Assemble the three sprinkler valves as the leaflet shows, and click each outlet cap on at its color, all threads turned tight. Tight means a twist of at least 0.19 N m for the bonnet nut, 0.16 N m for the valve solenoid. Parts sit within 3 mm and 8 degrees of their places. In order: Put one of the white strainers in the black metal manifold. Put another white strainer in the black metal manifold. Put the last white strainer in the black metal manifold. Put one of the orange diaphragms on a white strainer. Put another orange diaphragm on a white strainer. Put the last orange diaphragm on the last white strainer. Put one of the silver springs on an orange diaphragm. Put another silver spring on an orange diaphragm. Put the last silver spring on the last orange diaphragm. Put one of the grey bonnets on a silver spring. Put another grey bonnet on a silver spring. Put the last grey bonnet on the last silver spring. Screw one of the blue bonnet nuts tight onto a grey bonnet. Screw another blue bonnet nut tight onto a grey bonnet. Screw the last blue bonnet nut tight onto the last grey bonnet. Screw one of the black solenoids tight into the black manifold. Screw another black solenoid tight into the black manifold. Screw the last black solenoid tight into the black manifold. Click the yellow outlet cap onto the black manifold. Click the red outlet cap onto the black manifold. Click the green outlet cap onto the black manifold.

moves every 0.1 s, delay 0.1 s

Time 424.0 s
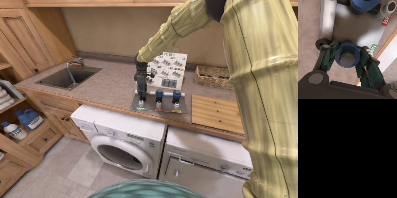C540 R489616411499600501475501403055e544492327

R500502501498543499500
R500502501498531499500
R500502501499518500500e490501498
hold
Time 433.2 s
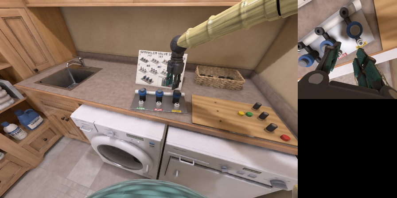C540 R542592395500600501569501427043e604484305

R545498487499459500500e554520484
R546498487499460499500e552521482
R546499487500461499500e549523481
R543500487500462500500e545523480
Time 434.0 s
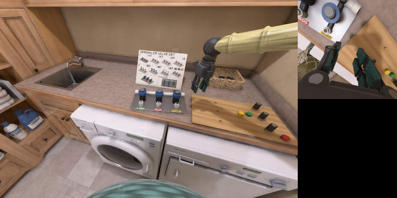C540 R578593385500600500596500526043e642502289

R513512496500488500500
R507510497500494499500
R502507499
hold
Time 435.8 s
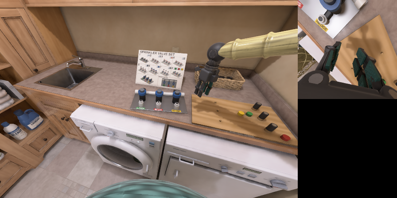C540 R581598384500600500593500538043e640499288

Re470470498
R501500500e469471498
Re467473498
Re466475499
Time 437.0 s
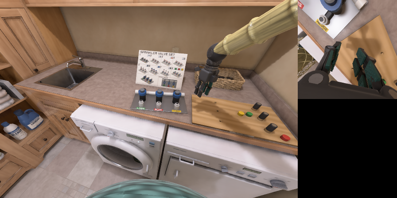C540 R581598384500600500593500538043e597469288

Re464491504
Re464492504
Re464494505
R500500500e473496504
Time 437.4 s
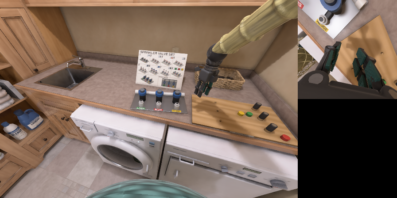C540 R581598383500600500593500538043e582465290

Re487499502
hold
hold
hold
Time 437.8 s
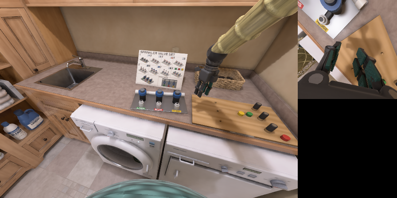C540 R581598384500600500593500538043e575464291

hold
R501493499500499500500
R506486497500496500500
R518483491500488500500
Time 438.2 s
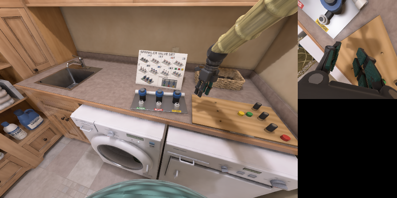C540 R582596383500600500592500539043e576463288

R531484484500479500500
R542489479500473500500
R548495476500469500500
R549498476500467500500
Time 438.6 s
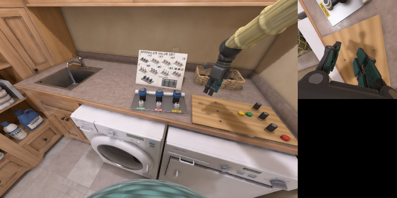C540 R596590376500600500574500567043e596463277

R549499476500467500500
R549501476500467500500
R549502476500467500500
R548504476500468499500
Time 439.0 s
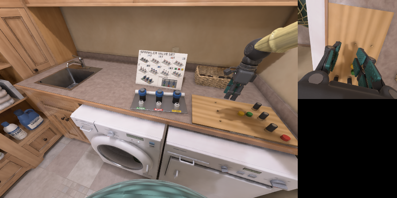C540 R615590367499600501539500592043e615468265

R546505477500469499500
R540506480500473499500
R533509483500478499500
R524513488499484499500
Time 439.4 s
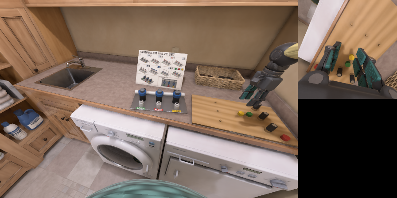C540 R636593356499600501490499599043e639479249

R515515493499489499500
R507512497500494499500
R502508498
R500504499
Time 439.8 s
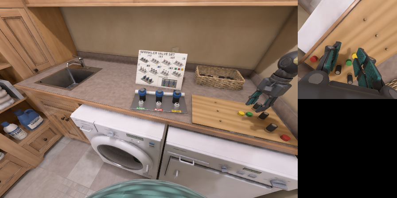C540 R642599353500600500476500597043e643483247

hold
hold
hold
R499499500
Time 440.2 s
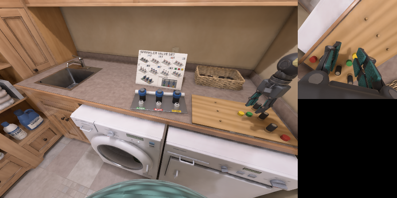C540 R642600353500600500476500597043e643483248

Re489491506
Re476482512
Re470479516
Re470480516
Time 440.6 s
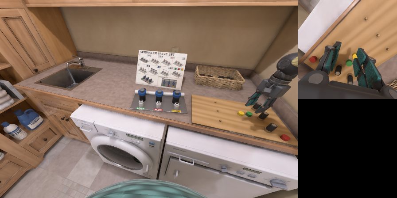C540 R642600353500600500476500597043e638479250

R499500500e470482517
Re470484517
Re471485517
Re471487517
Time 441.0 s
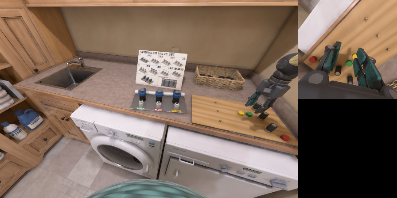C540 R642600353500600500476500597043e625471257

Re471489517
Re471490517
Re472491518
Re473493518
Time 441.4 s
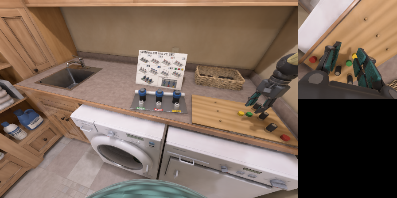C540 R642600353500600500476500597043e610465267

Re481496512
hold
hold
hold
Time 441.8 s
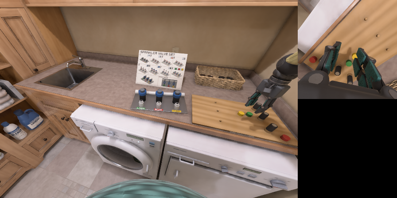C540 R642600353500600500476500597043e605464269

R501493500500499500500
R503488499500497500500
R510489494500493500500
R518496490500488500500
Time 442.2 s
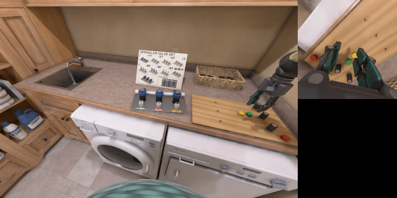C540 R644597353500600500473500596043e606463267

R528505487500482500500
R536514483499477500500e538515482
R538518481499474500500e541519481
R537519482500475500500e541520480
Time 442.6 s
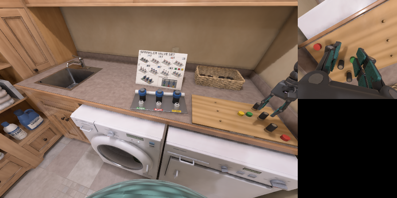C540 R656600346500600500446500584043e618467260

R532519484501478500500e535519483
R525519487500483500500e528517488
R516519492500489499500e519514495
R509518495500494499500e512510500
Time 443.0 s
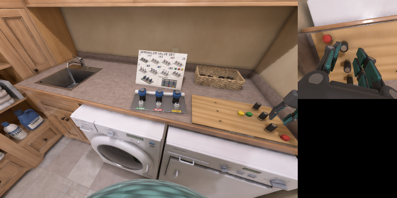C540 R670610340499600500423500563043e635477252

R503513497500497500500e506506503
R501508498e503503503
Re501501502
hold
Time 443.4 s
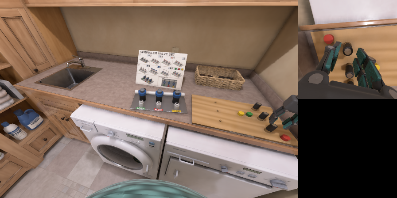C540 R671614339499600500421499561043e637479253

R498499501
hold
hold
hold
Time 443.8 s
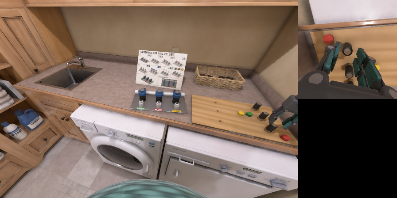C540 R671614339499600500421500561043e637479253

R500505500
R499511500
R499515500
R499515500
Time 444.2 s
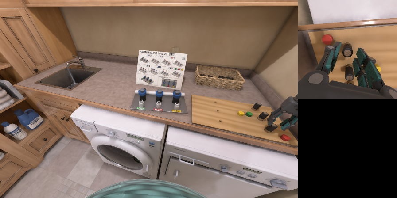C540 R671617339499600500421500561043e638480254

R499512500
R499507499
R499503499
hold
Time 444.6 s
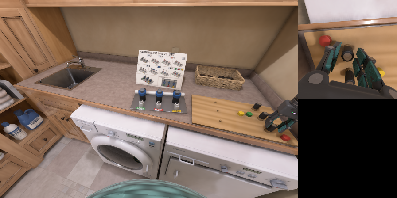C540 R671622339499600500421500561043e640482257

hold
R500499500500500499460
R500499500500500499460
R499499500500500500460
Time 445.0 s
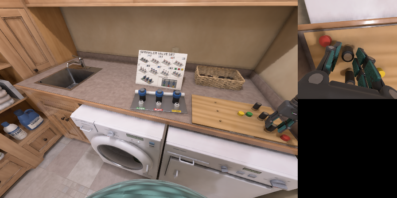C540 R671622339500600500421500561027e639482257

hold
hold
hold
hold
R499492500
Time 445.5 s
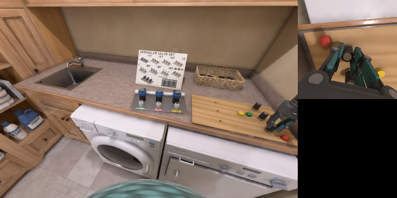C540 R671622339500600500421500561027e639482257

R499486500
R499483500
R498485501500499500500
R493488505500498500500
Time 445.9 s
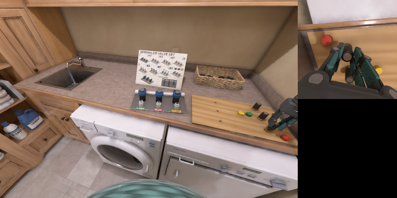C540 R671617339500600500421500561027e638480255

R485491510500496500500
R473493517500493500500
R464492523500490500500
R458492528500488500500
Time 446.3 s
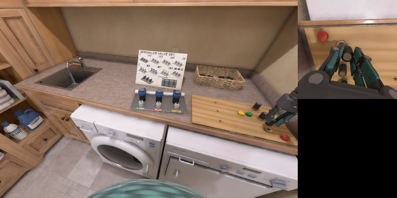C540 R665613343500600500417500556027e636479256

R455493531500487500500
R454494531500486500500e486497522
R453494531500486501500e495503518
R452493532501487501500e506510514
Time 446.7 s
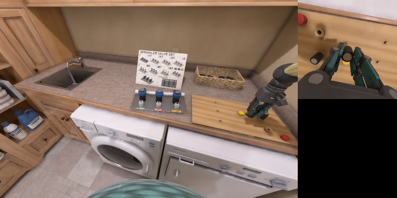C540 R646611356501600499408501539027e630477265

R454494532501487501500e517518512
R455495532501487501500e521523514
R455495532500487501500e512520520
R454494532500488501500e507519524
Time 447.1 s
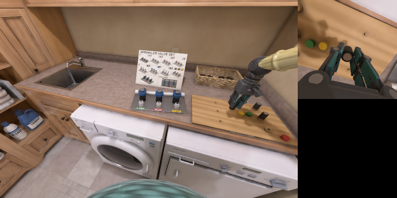C540 R624608372500600499402500518027e635485274

R453494532501488500500e499514527
R454495532501488500500
R454495532501489501500
R455495533501489501500
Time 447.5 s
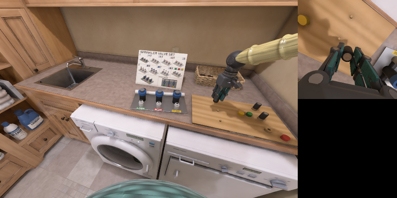C540 R604606386501600499400501500027e630489288

R455495533501489501500
R454496533500490501500
R454496533500490500500e481513533
R453496531501491500500e486517532
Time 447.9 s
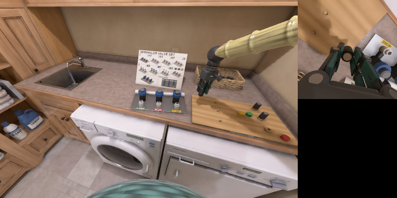C540 R584604400500600499401500484027e620492303

R453497529501492501500e481514530
R451498526501492501500e473509529
R449499524501492500500
R447499521501493500500
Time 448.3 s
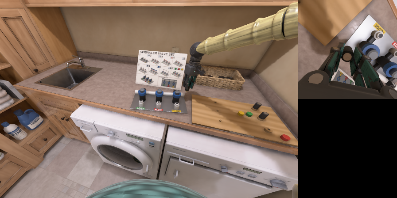C540 R566603411500600499404500473027e613496313

R447500518500495500500
R448501515500496501500
R449502512501496501500
R454503509501496500500
